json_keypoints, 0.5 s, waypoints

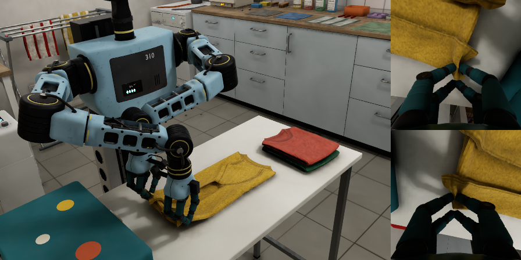R 483 -149 50, 0 -3 -100, -28 96 -3, 0, tips 19 -10 131, 19 6 130, -19 1 130, -19 -8 130. L 319 -160 51, 1 -4 -100, 28 -96 4, 2, tips 18 12 130, 19 -6 130, -19 -4 131, -19 4 132. Base. Camera 1086 -567 688, -69 55 -47, 65 76 -6
{"right": {"points": [482.4, -145.3, 170.2, 485.4, -158.7, 50.6, 479.9, -139.5, 50.0], "thumb": [18.9, -9.7, 131.0], "index": [18.6, 6.4, 130.2], "middle": [-18.6, 1.1, 129.9], "ring": [-18.6, -7.9, 130.1]}, "left": {"points": [318.4, -155.4, 170.4, 322.4, -170.4, 50.9, 316.3, -149.4, 50.1], "thumb": [18.2, 11.8, 130.3], "index": [18.6, -6.2, 129.8], "middle": [-18.6, -4.4, 131.5], "ring": [-18.6, 4.5, 131.6]}, "base": [0.0, 0.0, 0.000]}

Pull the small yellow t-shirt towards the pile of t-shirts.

{"right": {"points": [483.4, -40.0, 277.2, 486.2, -71.2, 161.0, 480.7, -52.3, 157.5], "thumb": [18.8, 22.8, 108.4], "index": [18.6, -34.6, 93.2], "middle": [-18.6, -36.9, 91.9], "ring": [-18.6, 34.0, 93.6]}, "left": {"points": [319.5, -50.4, 277.1, 322.4, -82.4, 161.0, 316.7, -63.1, 157.4], "thumb": [18.3, -19.4, 109.7], "index": [18.6, 35.3, 92.9], "middle": [-18.6, 37.5, 90.5], "ring": [-18.6, -38.4, 90.6]}, "base": [0.0, 0.5, 0.000]}
